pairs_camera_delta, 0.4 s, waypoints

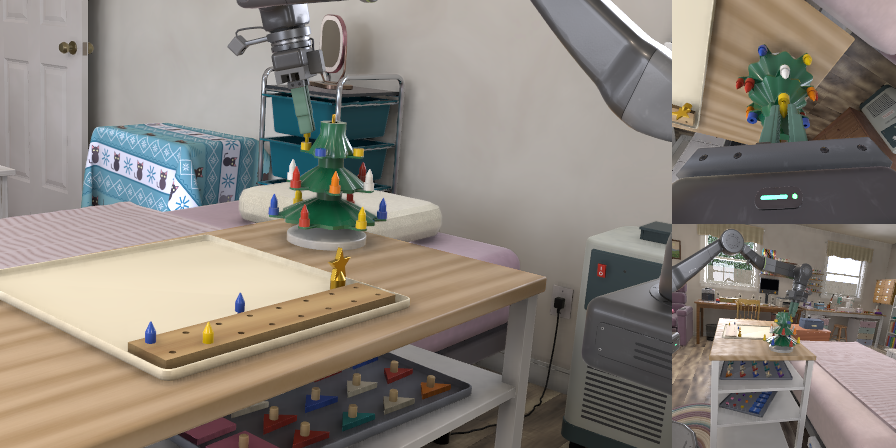R -47 -158 1464, 19 96 19, 14 -22 97, 10. Base. Camera 1158, 6 -97 -22

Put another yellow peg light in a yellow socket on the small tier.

position x=+0 y=+3 z=+0 grip=-2 | base forward=+0 left=+0 turn_left=+0.0
